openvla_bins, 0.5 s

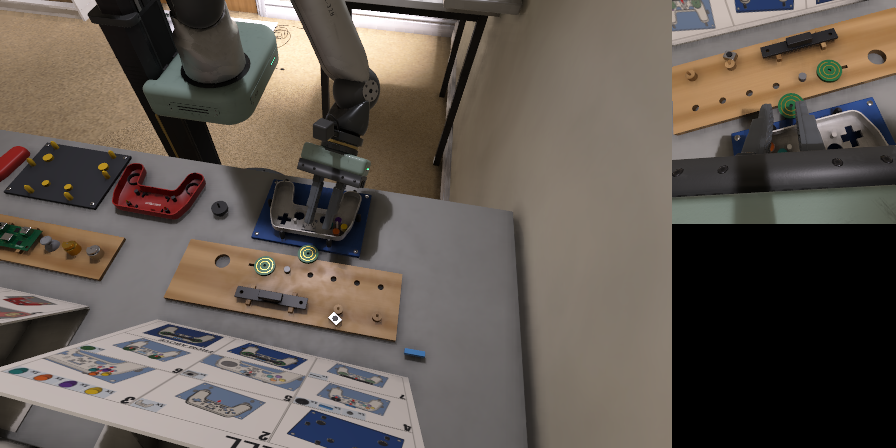R -30 -8 650, -28 94 18, -92 -32 22, 22. Base. Camera 615, 0 -55 -83

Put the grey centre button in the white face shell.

90 166 110 129 161 176 52 128 128 128
